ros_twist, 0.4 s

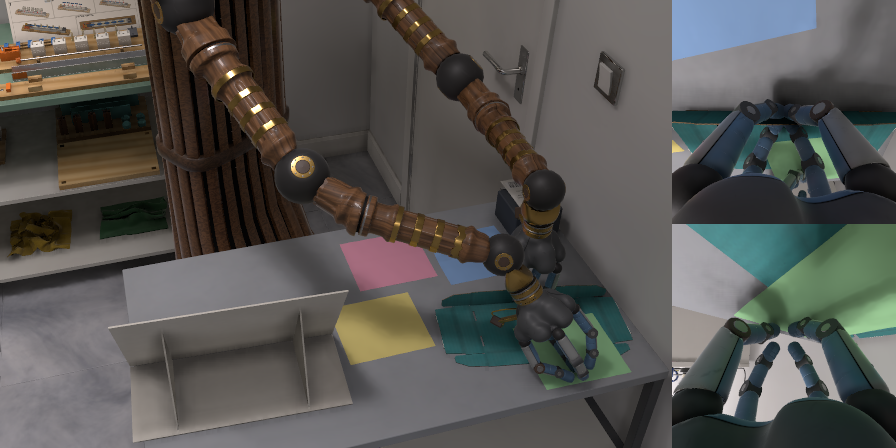R 1020 -105 27, 65 11 -75, 41 78 47, 24, tips 0 -21 179, 22 0 179, 0 22 179, -22 0 179. L 830 11 25, 0 0 -100, -4 100 0, 2, tips 0 11 177, 10 1 177, 0 -11 177, -10 0 177. Base. Camera 1413 -1260 1296, -52 58 -62, 75 66 -1

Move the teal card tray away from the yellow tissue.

right_twist: {linear: {x: 0.000, y: 0.000, z: 0.000}, angular: {x: 0.00, y: 0.00, z: 0.00}}
right_gripper: {position: 0.032}
right_thumb: {thumb_x: 0.000, thumb_y: 0.000, thumb_z: 0.000}
right_index: {index_x: 0.002, index_y: 0.005, index_z: 0.001}
right_middle: {middle_x: 0.000, middle_y: 0.000, middle_z: 0.000}
right_ring: {ring_x: 0.000, ring_y: 0.000, ring_z: 0.000}
left_twist: {linear: {x: -0.047, y: 0.025, z: 0.008}, angular: {x: 0.00, y: -0.01, z: 0.06}}
left_gripper: {position: 0.000}
left_thumb: {thumb_x: 0.000, thumb_y: 0.000, thumb_z: 0.000}
left_index: {index_x: 0.000, index_y: 0.000, index_z: 0.000}
left_middle: {middle_x: 0.000, middle_y: 0.000, middle_z: 0.000}
left_ring: {ring_x: 0.000, ring_y: 0.000, ring_z: 0.000}
cmd_vel: {linear: {x: 0.000, y: 0.000}, angular: {z: 0.000}}
